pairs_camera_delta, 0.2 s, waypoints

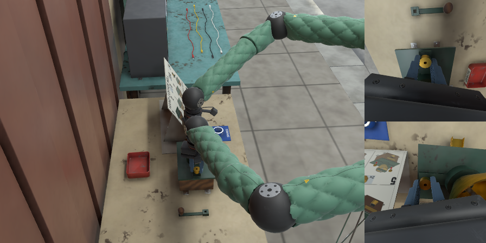R 49 70 1600, 3 77 64, 34 59 -73, 24. L 56 184 1466, 3 77 63, -97 -13 20, 24. Camera 1220, -3 -77 -64

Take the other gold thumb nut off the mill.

R: position x=-1 y=+0 z=+0 rotation rx=-0.1 ry=-0.1 rz=+0.1 grip=-9 | L: position x=-1 y=-2 z=-2 rotation rx=-0.1 ry=-0.7 rz=-0.7 grip=-8
